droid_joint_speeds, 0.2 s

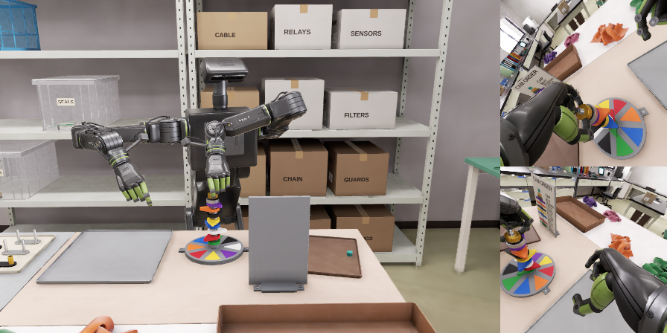R joints 94 84 -89 110 101 -53 21, 453 -321 201, -6 37 -93, 98 17 0, 40, tips 15 9 115, 15 85 116, 6 44 74, -10 40 66, -21 39 60. L joints 113 0 -106 98 73 -72 95, 453 -113 196, 1 0 -100, -99 14 -1, 16, tips 17 -24 107, 17 -69 108, 6 -43 74, -10 -40 66, -22 -39 59. Torso joints 391. Base. Camera 1701 -311 642, -93 24 -26, 25 97 0

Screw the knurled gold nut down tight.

[0.00, -0.01, 0.00, 0.01, -0.01, 0.00, 0.02, 0.59, 0.000, 0.000, 0.000, 0.000, 0.000, 0.000, 0.000, 0.000, 0.000, 0.000, 0.000, 0.000, 0.000, 0.000, 0.000, 0.00, -0.08, 0.01, -0.07, 0.06, -0.18, 0.25, 0.85, -0.001, 0.012, -0.004, 0.000, 0.000, 0.000, 0.000, 0.000, 0.000, 0.000, 0.000, 0.000, 0.000, 0.000, 0.000, 0.000, 0.000, 0.000, 0.00]
